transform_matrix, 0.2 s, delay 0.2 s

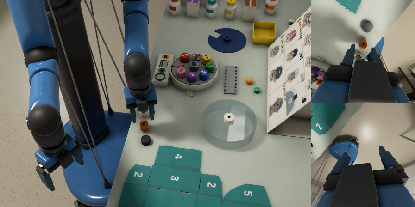R 411 -442 144, 0 0 -100, 0 -100 0, 94. L 392 -114 62, 0 0 -100, -64 -77 0, 47. Base. Camera 1046 -717 1113, -47 48 -75, 75 66 -5
right matrix: 1.000 -0.001 0.000 0.411 -0.001 -1.000 0.000 -0.442 0.000 0.000 -1.000 0.144; gripper: 0.094
left matrix: 0.768 -0.641 0.001 0.392 -0.641 -0.768 0.000 -0.114 0.001 0.000 -1.000 0.062; gripper: 0.047
base: 0.000 0.000 0.000

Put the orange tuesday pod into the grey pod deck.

right matrix: 1.000 -0.001 0.000 0.412 -0.001 -1.000 0.000 -0.442 0.000 0.000 -1.000 0.144
left matrix: 0.768 -0.641 0.000 0.393 -0.641 -0.768 -0.001 -0.114 0.001 0.000 -1.000 0.025
